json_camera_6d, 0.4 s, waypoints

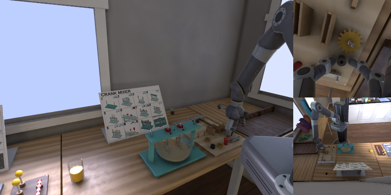R 520 209 969, 0 94 33, 74 -22 64, 31, tips 0 -28 176, 30 118 163, 0 26 178, -30 124 157. Base. Camera 1342, 1 -95 -32
{"arm": {"position": [0.520, 0.209, 0.969], "rotation": [-0.675, -0.245, 0.696, 0.738, -0.220, 0.638], "gripper": 0.031, "thumb": [0.000, -0.028, 0.176], "index": [0.030, 0.118, 0.163], "middle": [0.000, 0.026, 0.178], "ring": [-0.030, 0.124, 0.157]}, "base": [0.000, 0.000, 0.000]}

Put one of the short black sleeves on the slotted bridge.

{"arm": {"position": [0.519, 0.209, 0.969], "rotation": [-0.680, -0.243, 0.692, 0.733, -0.220, 0.643], "gripper": 0.020, "thumb": [0.000, -0.022, 0.176], "index": [0.030, 0.125, 0.156], "middle": [0.000, 0.021, 0.178], "ring": [-0.030, 0.124, 0.158]}, "base": [0.000, 0.000, 0.000]}
